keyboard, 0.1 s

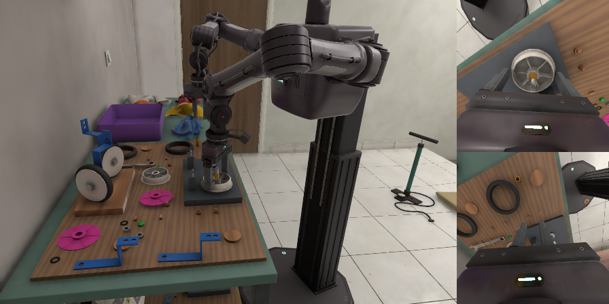R -100 350 1145, 0 100 0, 99 0 -14, 26. L -25 463 862, 0 100 0, -43 0 -90, 98. Base. Camera 531, 1 40 92, 100 -2 0

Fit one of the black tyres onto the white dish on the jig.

R> a16 f7 z3 L> d4 r11 s5 x28
